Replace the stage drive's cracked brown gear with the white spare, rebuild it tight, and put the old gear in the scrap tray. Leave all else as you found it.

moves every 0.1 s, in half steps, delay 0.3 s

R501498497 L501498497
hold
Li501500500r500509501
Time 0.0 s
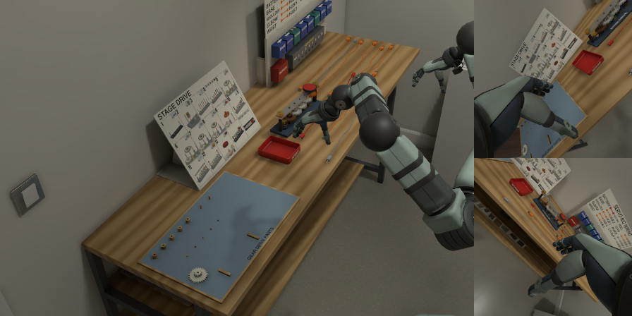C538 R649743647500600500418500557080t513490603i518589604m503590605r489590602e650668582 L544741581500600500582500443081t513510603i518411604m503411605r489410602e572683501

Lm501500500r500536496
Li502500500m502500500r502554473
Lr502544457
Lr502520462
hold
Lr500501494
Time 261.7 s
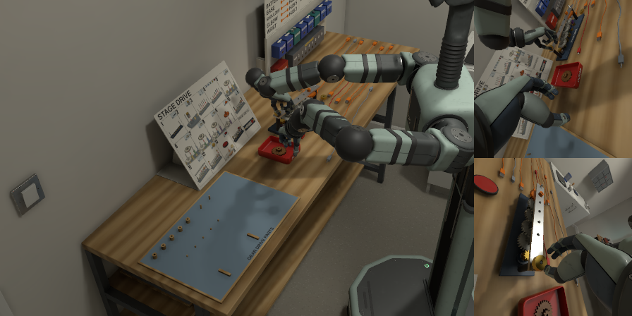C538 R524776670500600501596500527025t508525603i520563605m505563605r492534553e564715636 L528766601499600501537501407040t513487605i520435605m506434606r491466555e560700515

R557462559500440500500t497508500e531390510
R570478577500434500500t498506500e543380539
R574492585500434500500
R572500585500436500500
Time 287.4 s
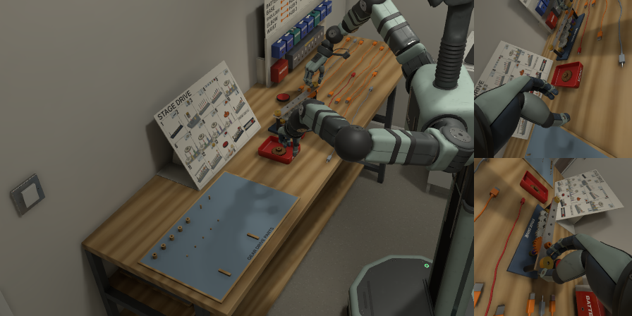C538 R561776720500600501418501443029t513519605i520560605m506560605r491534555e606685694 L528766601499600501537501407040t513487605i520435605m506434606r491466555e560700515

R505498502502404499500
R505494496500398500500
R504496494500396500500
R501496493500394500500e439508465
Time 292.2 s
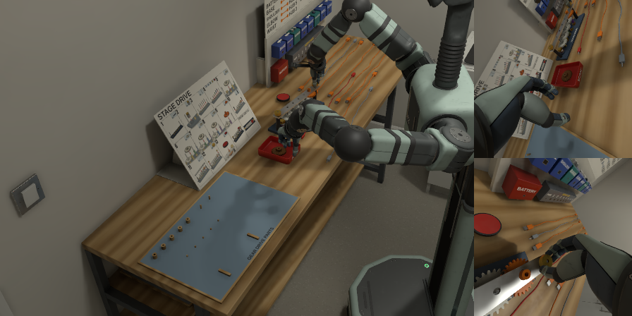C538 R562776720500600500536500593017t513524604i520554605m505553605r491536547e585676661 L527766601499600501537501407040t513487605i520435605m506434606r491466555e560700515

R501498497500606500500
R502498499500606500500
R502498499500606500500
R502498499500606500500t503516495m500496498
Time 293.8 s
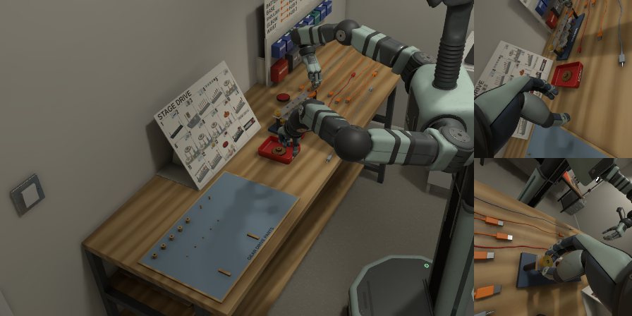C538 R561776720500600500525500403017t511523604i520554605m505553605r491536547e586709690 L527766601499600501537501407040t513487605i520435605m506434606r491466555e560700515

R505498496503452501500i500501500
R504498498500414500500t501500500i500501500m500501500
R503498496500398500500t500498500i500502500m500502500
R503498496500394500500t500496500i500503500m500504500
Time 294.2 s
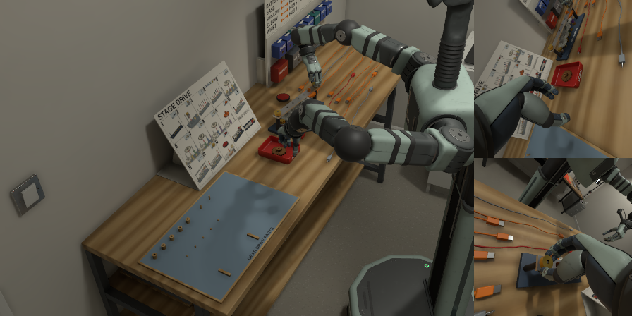C538 R561776720500600500529500404020t511521604i520555605m505554605r491536547e586709689 L528766601499600501537501407040t513487605i520435605m506434606r491466555e560700515

R503498496500392500500
R503496496500394500500i500503500r500500501
R503496496501394502500t501500500m500502500r500499504
R504496498501396502500t501501500r500498505
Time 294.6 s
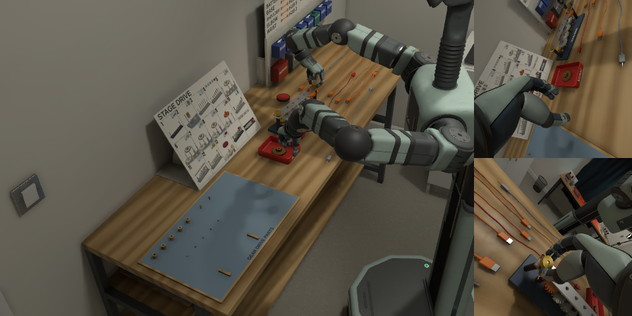C538 R561776720500600500584500445025t511519604i520557605m505556605r491536547e579703679 L527766601499600501537501407040t513487605i520435605m506434606r491466555e560700515

R502496499502394499500r500498506
R502498499502394499500
R501498497501396502500r500500503e512450446
R502498499501396502500
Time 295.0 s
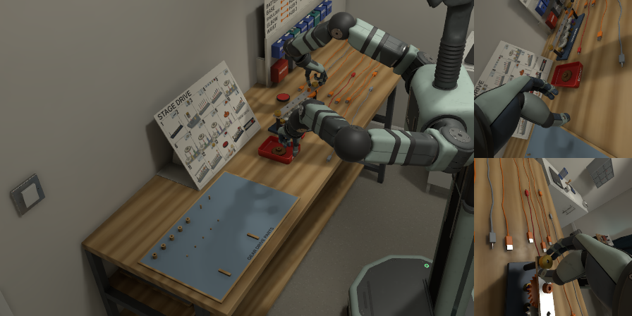C538 R561776720499600499598501521029t512518604i520560605m505560605r491535550e577691666 L528766601499600501537501407040t513487605i520435605m506434606r491466555e560700515

R502498499501396502500
R502498499500396500500
R502498499500394500500
R502498499501394502500
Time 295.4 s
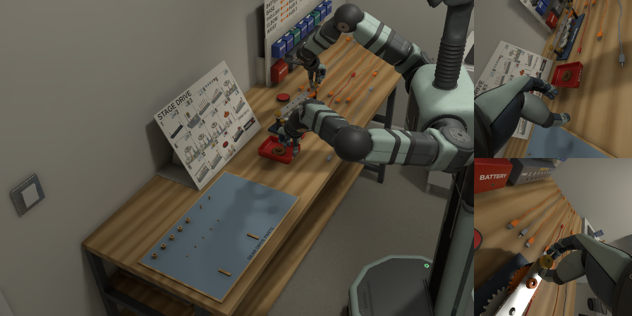C538 R561776720500600500553500585029t512518604i520560605m505560605r491534555e579680655 L527766601499600501537501407040t513487605i520435605m506434606r491466555e560700515

R502498499501396502500
R501498502500400500500
R501498502500400500500
R502498499501398502500
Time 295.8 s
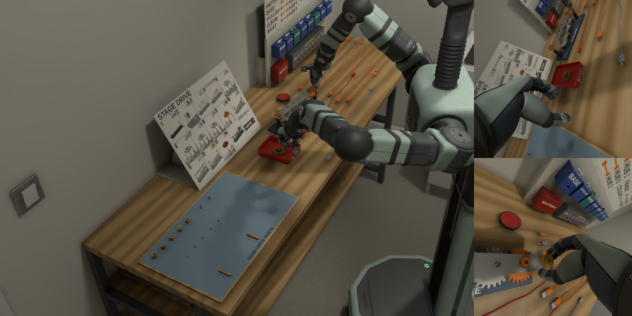C538 R561776720501600499478501598029t512518604i520560605m505560605r491534555e587672656 L527766601499600501537501407040t513487605i520435605m506434606r491466555e560700515

R502498499499396503500
R502500499498396501500
R500500500500392500500
R502498499500392500500
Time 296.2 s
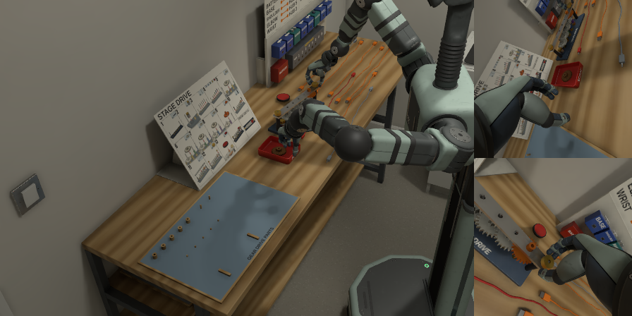C538 R561776720501600500417501556029t512518604i520560605m505560605r491534555e599670673 L528766601499600501537501407040t513487605i520435605m506434606r491466555e560700515

R501498497500394500500
R503498496500394500500
R503498496500394500500
R503500496498394501500
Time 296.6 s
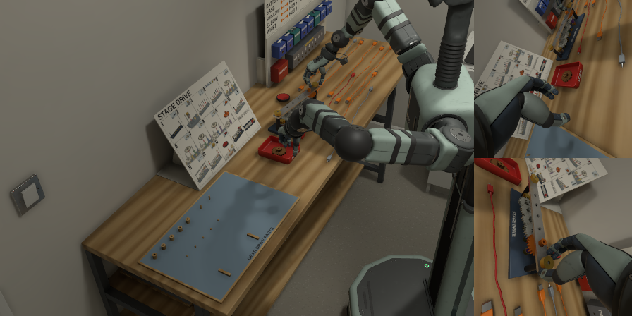C538 R561776720501600500402501482029t512518604i520560605m505560605r491534555e606678689 L528766601499600501537501407040t513487605i520435605m506434606r491466555e560700515

R504500498500398500500
R505498502502404499500e507580532
R504496500502404499500
R504494494500400500500e471548499
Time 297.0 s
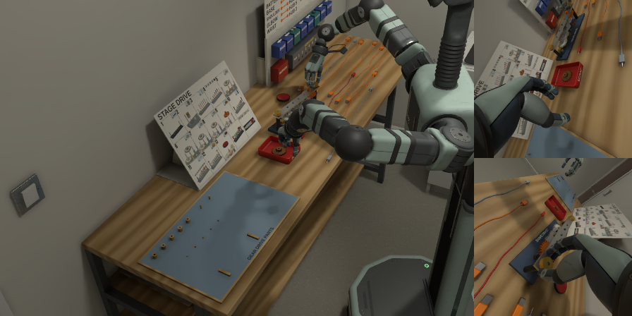C538 R561777719501600500445500416030t513518604i520560605m505560605r491534555e606695699 L528766601499600501537501407040t513487605i520435605m506434606r491466555e560700515

R504496494500398500500
R502498495499394498500e442520470
R502500495499394498500e435494456
R502498495500394500500e435478447
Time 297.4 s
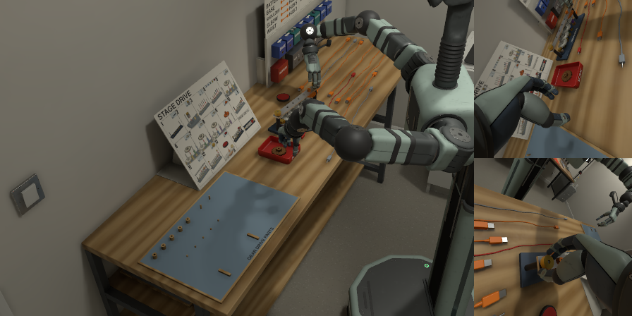C538 R562777720500600501516501401029t512518604i520560605m505560605r491534555e605709703 L528766601499600501537501407040t513487605i520435605m506434606r491466555e560700515

R503494496500422500500
R505494496500464500500
hold
hold
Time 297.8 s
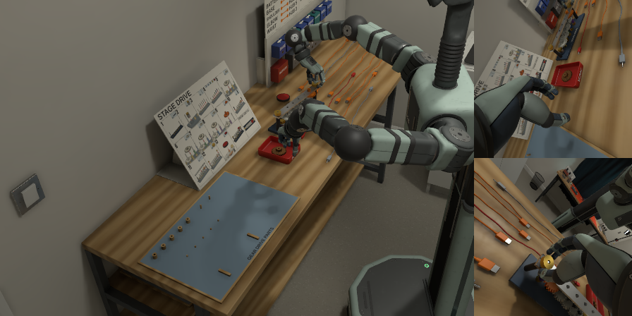C538 R561777720500600500581500442029t512518604i520560605m505560605r491534555e592708695 L527766601499600500537501407040t513487605i520435605m506434606r491466555e560700515

hold
hold
Rt500502500i500498500m500499500
R503498496500502500500t500505500i500495500m500496500
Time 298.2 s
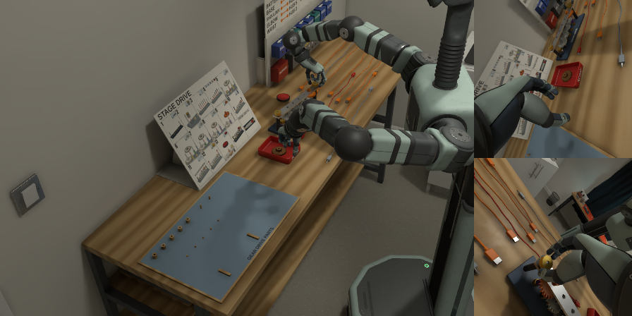C538 R562776720500600500590500456029t512518604i520560605m505560605r491534555e590708693 L528766601499600500537501407040t513487605i520435605m506434606r491466555e560700515

Ri500495500
R504498498500504500500t500504500i500495500m500496500
Rt500499500i500495500m500496500
Ri500499500m500496500
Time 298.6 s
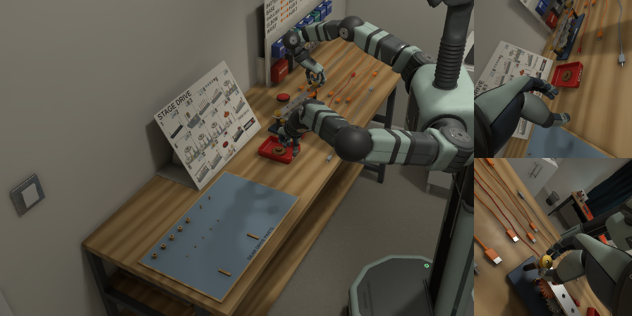C538 R561776720500600500589500455026t513520604i520558605m505559605r491534555e590708693 L527766601499600501537501407040t513487605i520435605m506434606r491466555e560700515

R503498496503502501500m500496500
R503498496503510501500m500495500
R503498496500548500500t501507499i499495499m500498499
R502500499498588501500t501512497i499493498m500496497r500500497
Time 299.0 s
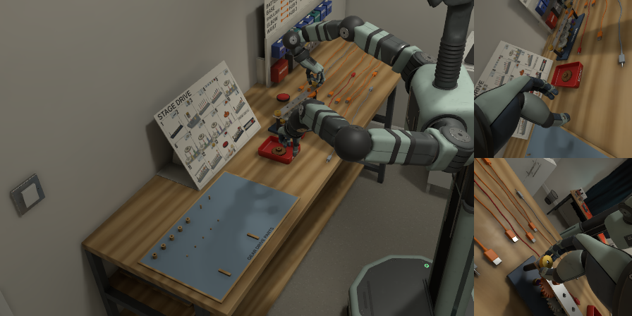C538 R561776720500600500589500453021t512520605i520554606m505554605r491534555e590708693 L528766601499600501537501407040t513487605i520435605m506434606r491466555e560700515

R503498501500606500500t501511498m500497498
R504498498500608500500t502511497i499493498m500495498
R503498496500612500500t504512497i499492498m500493498r500500498
R504498498500612500500t504514496m500493497r500500498
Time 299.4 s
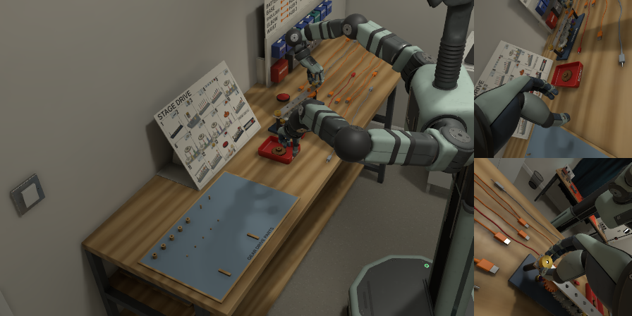C538 R561776720500600500567500426019t511522604i520553605m505553605r491534554e595707697 L527766601499600501537501407040t513487605i520435605m506434606r491466555e560700515

R505498497502610499500t505516496i498491498m499492497r500500498
R505498496502610499500t505517495i498490497m499492496r500501498
R505498496500610500500r500501498e560436491
R505498497500612500500t505518495m500493497r500501498
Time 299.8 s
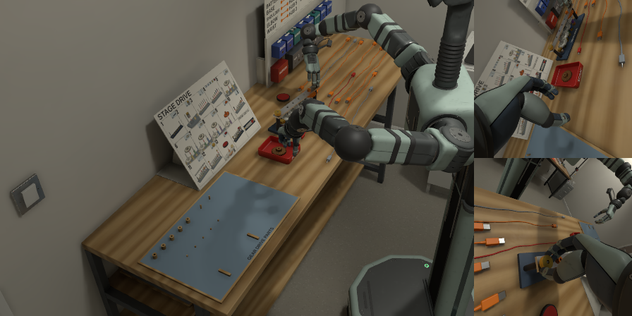C538 R561777720501600500492500400018t511523604i521553605m506553605r491534551e608700702 L528766601499600501537501407040t513487605i520435605m506434606r491466555e560700515

R507498497502610499500r500501498e523438469
R506498495502612499500e480434448
R506498495500612500500e455440437
R504498494500612500500e445448431
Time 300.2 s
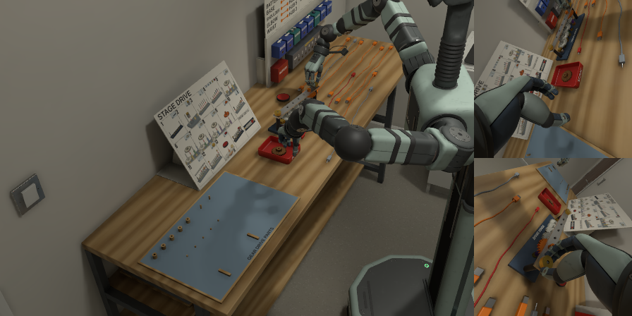C538 R561777720501600500422500438017t511522604i520552605m505552604r491535549e621686701 L528766601499600501537501407040t513487605i520435605m506434606r491466555e560700515

R506500493500610500500e439458427
R506500493500610500500e433470424
R506500493500608500500
R503500492502602499500
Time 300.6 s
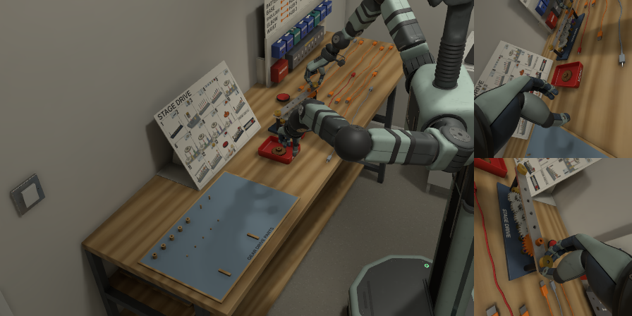C538 R561777721501600499401501517017t511523604i520553606m505552605r491536547e614673688 L527766601499600500537501407040t513487605i520435605m506434606r491466555e560700515

R503500492502604499500
R502498495502610499500i498488496
R502500495500612500500
R500500496500612500500
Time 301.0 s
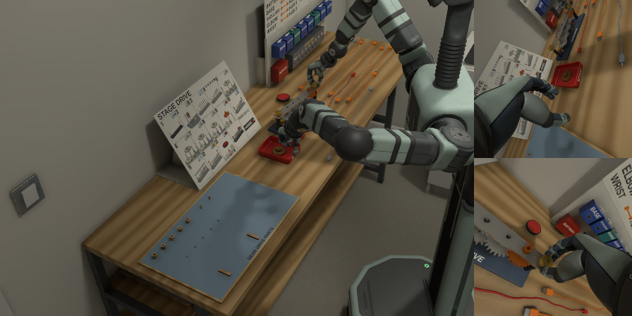C538 R562777721500600499442501582017t512524604i521554606m505553605r491536547e600668672 L528766601499600500537501407040t513487605i520435605m506434606r491466555e560700515

R500498496502612499500
R500498496502612499500
R501498497500614500500
R501498497500612500500
